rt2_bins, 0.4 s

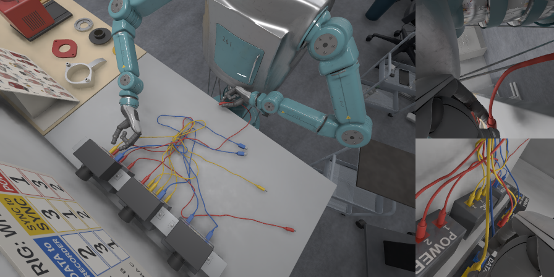R 654 -128 137, 97 -3 -25, 0 99 -12, 9, tips 15 30 124, 15 64 125, 6 43 72. L 221 31 43, 66 -52 -55, 62 78 0, 1, tips 15 -36 124, 16 -59 124, 6 -45 63. Base. Camera 658 249 809, -31 -20 -93, -62 78 4

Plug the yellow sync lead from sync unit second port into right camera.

0 127 129 127 128 128 128 255 128 132 128 128 123 128 128 128 128 128 128 128 128 128 128 255 128 128 128 128 128 128 128 128 128 128 128 128
